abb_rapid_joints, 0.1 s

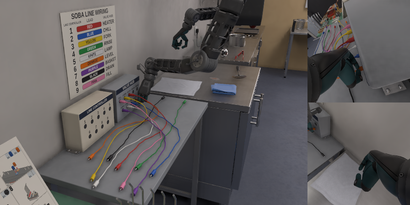R joints -9 68 -21 142 32 -75 57, 335 -258 265, -21 1 -98, 98 0 -21, 4, tips 17 33 106, 18 61 108, 6 43 74, -10 40 66. L joints 16 7 -39 72 -12 -89 128, 496 143 41, 17 -19 -97, -5 -98 18, 0, tips 17 -38 106, 19 -54 108, 7 -45 63, -11 -43 56. Torso joints 629. Base. Camera 82 1600 672, 21 -90 -39, -97 -23 0
T_ROB_R: MoveAbsJ [-8.9,68.0,-21.3,141.6,32.4,-75.0,57.1], vmax, fine, tool0;
T_ROB_R: g_MoveTo 4.5;
T_ROB_R: Set_thumb [17.3,32.9,106.2];
T_ROB_R: Set_index [17.9,61.4,107.5];
T_ROB_R: Set_middle [6.2,43.3,74.1];
T_ROB_R: Set_ring [-10.2,40.4,66.2];
T_ROB_L: MoveAbsJ [16.5,6.5,-39.3,72.0,-11.8,-88.9,128.5], vmax, fine, tool0;
T_ROB_L: g_MoveTo 0.0;
T_ROB_L: Set_thumb [17.1,-38.2,105.5];
T_ROB_L: Set_index [18.8,-54.1,108.0];
T_ROB_L: Set_middle [6.8,-45.3,62.9];
T_ROB_L: Set_ring [-10.8,-43.2,56.0];
Set_torso [629.3];
Set_base [0.0,0.0,0.0];

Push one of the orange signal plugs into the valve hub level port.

T_ROB_R: g_MoveTo 4.7;
T_ROB_R: Set_thumb [17.4,32.4,106.7];
T_ROB_R: Set_index [17.4,61.0,108.0];
T_ROB_R: Set_middle [6.1,43.8,74.2];
T_ROB_R: Set_ring [-9.8,40.4,66.3];
T_ROB_L: MoveAbsJ [16.5,6.5,-39.3,72.0,-11.8,-89.1,128.4], vmax, fine, tool0;
T_ROB_L: Set_thumb [17.7,-37.1,105.0];
T_ROB_L: Set_index [19.0,-55.6,106.0];
T_ROB_L: Set_middle [6.3,-44.8,68.4];
T_ROB_L: Set_ring [-9.8,-40.7,61.5];
